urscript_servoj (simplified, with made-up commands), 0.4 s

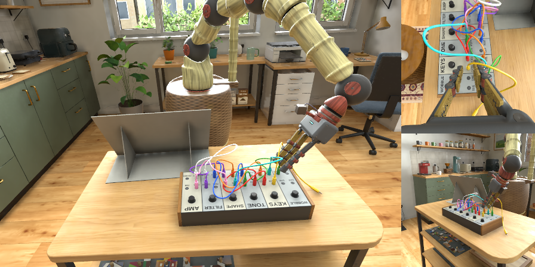R joints -34 44 25 61 -28 72 -42, 634 257 143, -1 -55 -84, -100 0 1, 26. Torso joints 243. Base. Camera 1210 -8 576, -88 1 -48, 3 100 -4
servoj([-0.5936, 0.7669, 0.4409, 1.0620, -0.4901, 1.2581, -0.7269])
rq_move(206)
set_torso([0.243])
set_base([0.000, 0.000, 0.0000])

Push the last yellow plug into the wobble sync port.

servoj([-0.5648, 0.7995, 0.3664, 0.9510, -0.2232, 1.2790, -0.6082])
